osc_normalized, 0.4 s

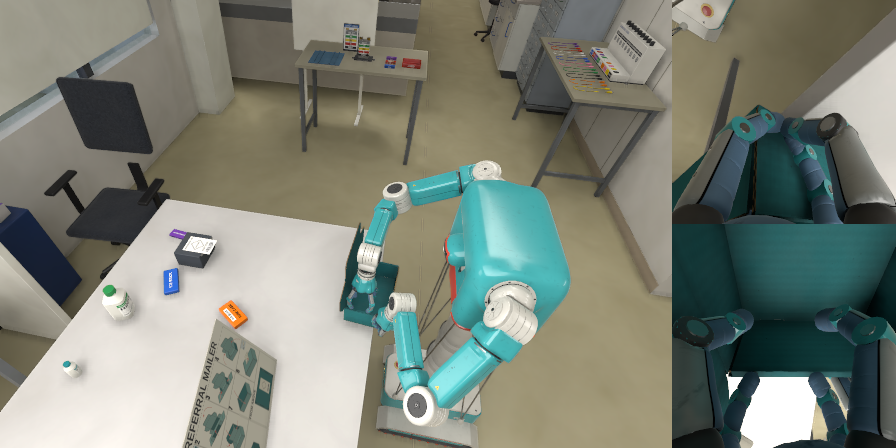R 402 91 965, 2 22 -97, -65 74 16, 67, tips 0 -40 123, 40 0 123, 0 40 123, -40 0 123. L 323 141 906, 23 -13 -97, 11 99 -10, 11, tips 0 5 120, 8 0 124, 0 -19 126, -9 0 123. Base. Camera 379 832 2097, 12 -69 -71, -98 -19 2

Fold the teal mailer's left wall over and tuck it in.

[0.003, 0.000, -0.001, 0.000, 0.000, 0.000, -0.06, 0.000, 0.000, 0.000, 0.000, 0.000, 0.000, 0.000, 0.007, 0.002, 0.000, 0.000, 0.000, 0.004, -0.002, -0.005, 0.000, 0.000, 0.000, 0.99, 0.000, 0.000, 0.000, 0.000, 0.000, 0.000, 0.000, 0.000, 0.000, 0.000, 0.000, 0.000, 0.000, 0.000, 0.000]
